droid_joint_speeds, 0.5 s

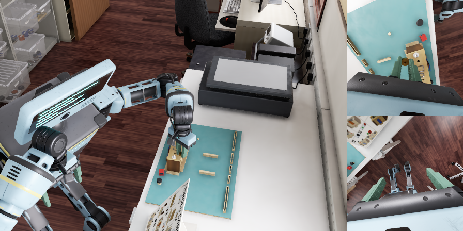R joints 140 31 -59 119 -55 115 -80, 340 -133 333, 0 0 -100, 0 -100 0, 110. L joints 101 75 -55 123 -88 104 130, 416 374 136, 0 0 -100, -99 10 0, 18. Torso joints 301. Base. Camera 1047 -508 1257, -46 61 -65, 79 62 1

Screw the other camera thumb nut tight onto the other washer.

[0.00, 0.00, 0.00, 0.00, 0.00, 0.00, 0.00, 0.00, -0.05, 0.12, 0.03, 0.22, 0.07, -0.06, 0.86, 1.00, 0.000, 0.000, 0.000, 0.000]
